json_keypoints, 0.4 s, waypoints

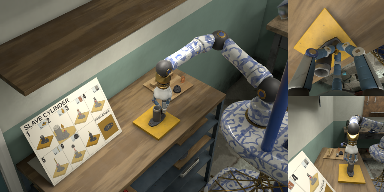R 441 288 71, -1 0 -100, -93 -37 1, 9, tips 0 -12 146, 14 2 147, -7 10 146. Camera -470 1300 1381, 53 -52 -67, -70 -72 0
{"arm": {"points": [442.9, 287.8, 191.2, 455.0, 293.3, 71.1, 427.7, 282.5, 71.4], "thumb": [0.0, -11.6, 145.8], "index": [14.4, 1.9, 146.9], "middle": [-6.9, 9.7, 145.7]}}

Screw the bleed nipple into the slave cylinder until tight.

{"arm": {"points": [442.6, 284.9, 191.5, 471.0, 296.7, 71.3, 411.9, 276.5, 71.6], "thumb": [0.0, 21.2, 121.0], "index": [-29.6, -17.1, 105.0], "middle": [27.5, -15.5, 107.2]}}
